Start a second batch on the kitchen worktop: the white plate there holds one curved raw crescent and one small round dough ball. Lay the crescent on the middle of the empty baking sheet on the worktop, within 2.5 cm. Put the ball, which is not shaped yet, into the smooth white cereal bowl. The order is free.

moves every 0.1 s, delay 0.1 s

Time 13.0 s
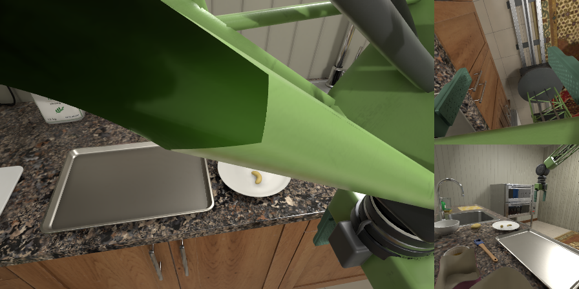C543 R541592280500600500517500401104e448471240

hold
B503500505
B511500516
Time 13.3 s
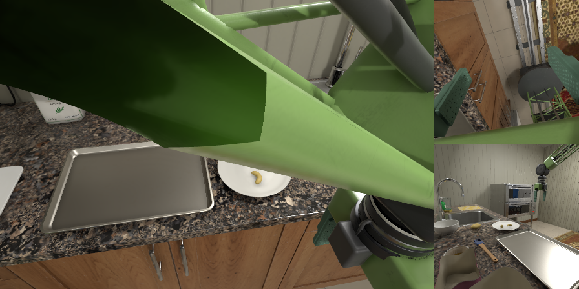C543 R541592280500600500517500401104e448471240

B522500532
B532499547
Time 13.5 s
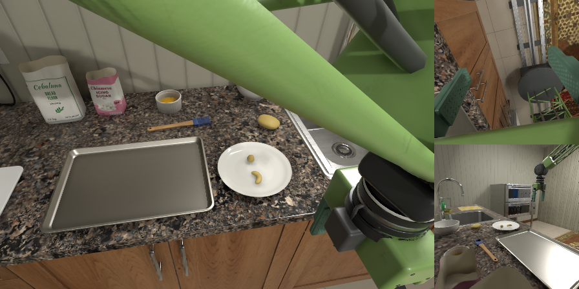C543 R541591286500600500520500402104e449471243

B540497558
B544496565
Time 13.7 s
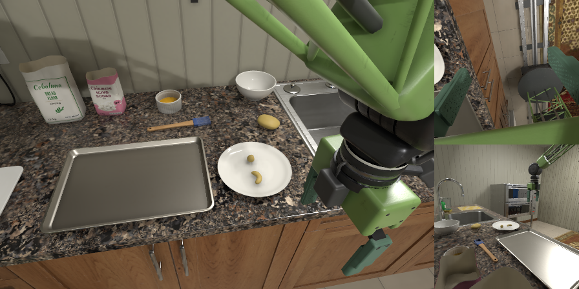C543 R542592302500600500528500404104e453471250

B546494569
B544491569
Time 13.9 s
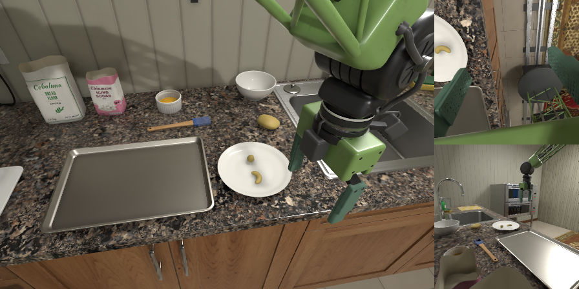C543 R541592322500600500538500407104e458471261

B540490564
B534490555
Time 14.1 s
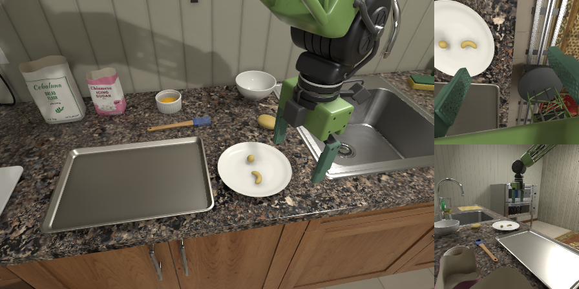C543 R538592340500600500547500412104e461471271

B525490543
B516493529
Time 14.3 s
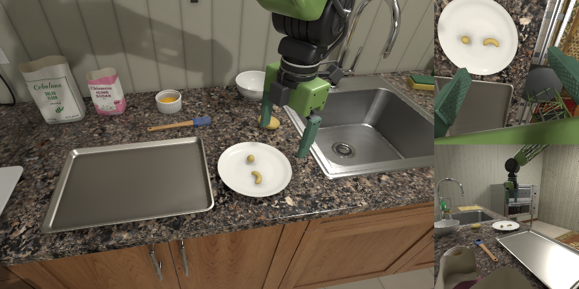C543 R534592354500600500554500416104e464471280

B507498513
hold
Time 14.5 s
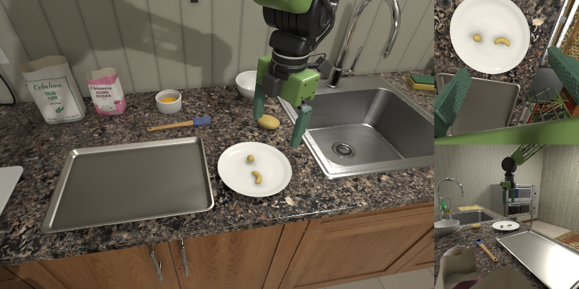C543 R531592360500600500557500418104e465471285

hold
hold
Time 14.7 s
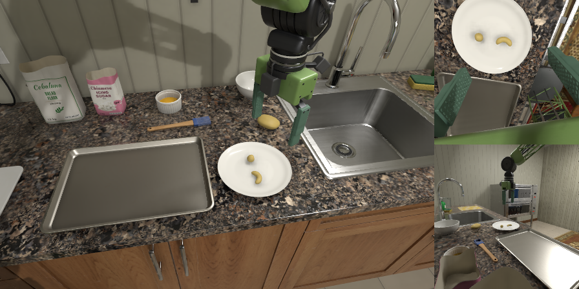C543 R531592359500600500557500418104e464471284

hold
hold
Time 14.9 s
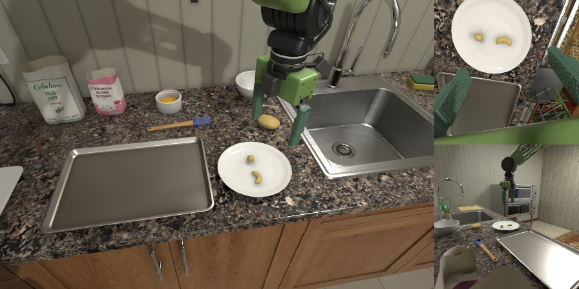C543 R531592359500600500557500418104e464471284

hold
R499507500500493500489
R498514500500486500477
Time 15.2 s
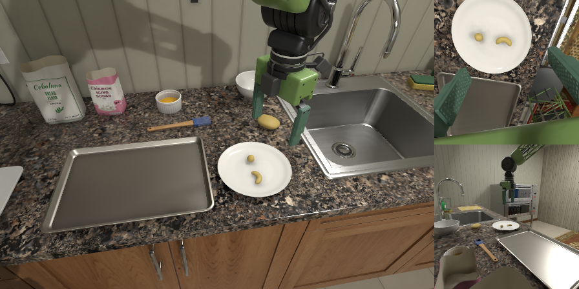C543 R531592359500600500557500418104e464471284

R497517501500483500500
R497516501500482500477
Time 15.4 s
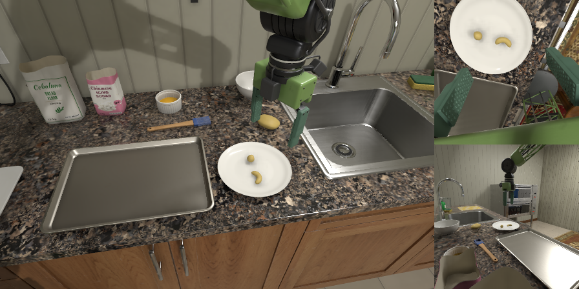C543 R531596359500600500568500427087e466472286

R497516501500482500500
R497517501500483500486
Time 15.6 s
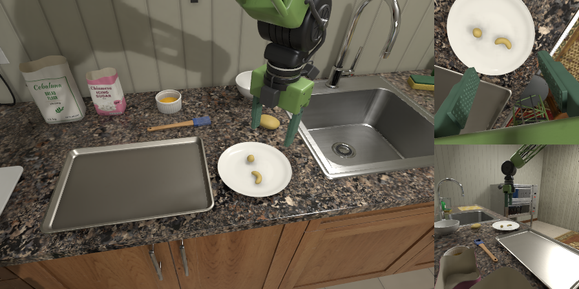C543 R531598360500600500575500434073e466473287

R497517501500483500500
R496516500500483500484
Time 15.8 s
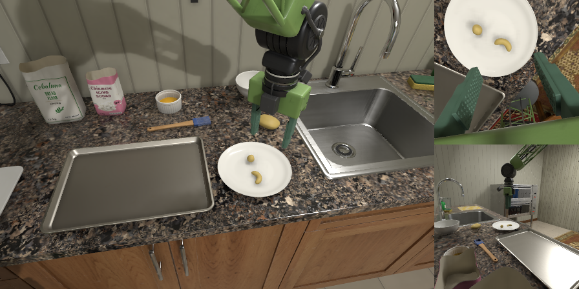C543 R530602360500600500583500445063e467474288

R497516501500483500500
R497516501500483500489
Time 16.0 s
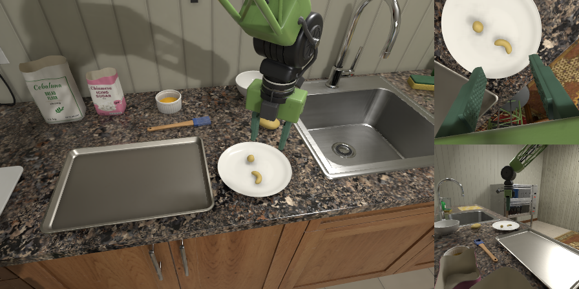C543 R529606360500600500590500456051e468475290

R497517501500482500500
R497517500500482500500
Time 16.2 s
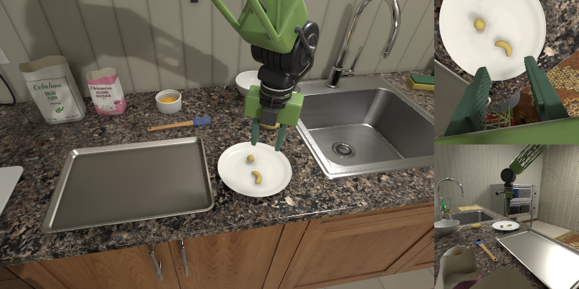C543 R529609361500600500595500468040e469476291

R497517500500483500500
R497516501500483500500
